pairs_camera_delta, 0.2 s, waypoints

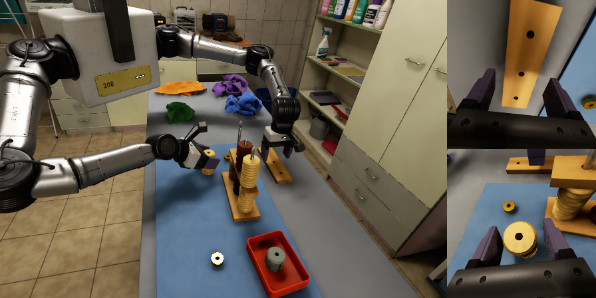R -47 26 787, 72 19 66, 50 52 -69, 62. L 184 18 855, -5 82 58, -97 9 -21, 74. Camera 553, 5 -81 -58

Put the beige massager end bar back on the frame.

R: position x=-1 y=+17 z=+12 | L: position x=+0 y=+0 z=+0
